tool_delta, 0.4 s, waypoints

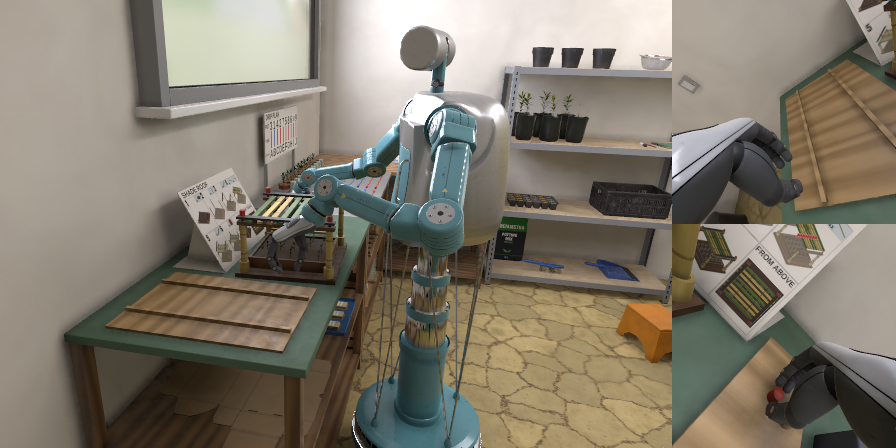R -200 625 1906, 0 100 1, -99 0 13, 25, tips 15 27 124, 21 67 126, 4 67 125. L -107 474 1076, 0 100 0, 98 0 17, 28, tips 15 -25 124, 21 -68 125, 4 -68 125. Base. Camera 1456, 1 32 95, 100 -3 0

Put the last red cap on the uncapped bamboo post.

R500501501500501500493t500504500i501497500m500497500 L501501501500500500501t500500500i500500500m500500500 B500501500
